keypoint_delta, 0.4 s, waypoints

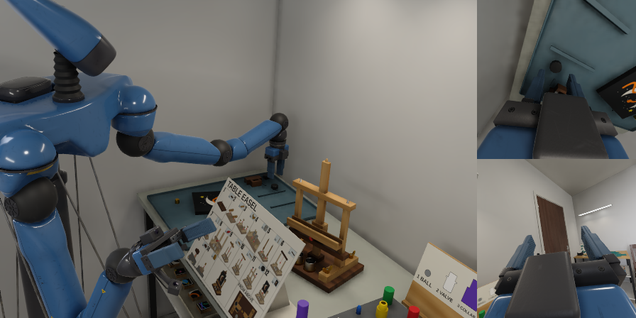R -69 505 791, 70 -59 -41, -51 0 -86, 94. L 180 866 1865, 0 100 0, -71 0 -70, 45. Base. Camera 943, 1 40 92, 100 -3 0

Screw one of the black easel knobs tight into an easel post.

R499506500 L499507500502499500503499500 B500500500
